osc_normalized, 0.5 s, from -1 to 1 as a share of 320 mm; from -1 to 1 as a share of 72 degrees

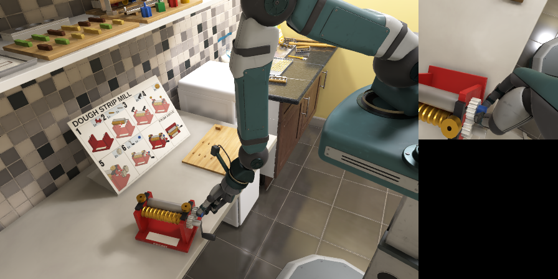R 357 373 947, 26 86 -44, 19 -49 -85, 3, tips 17 34 124, 16 60 125, 7 45 62. Base. Camera -52 699 1585, 59 -55 -59, -72 -69 -8

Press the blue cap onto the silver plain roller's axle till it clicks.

[0.021, 0.010, 0.000, 0.000, 0.000, 0.000, 1.00, 0.002, 0.027, -0.017, 0.006, -0.028, -0.018, 0.000, 0.000, 0.000, -0.001, 0.000, 0.001]
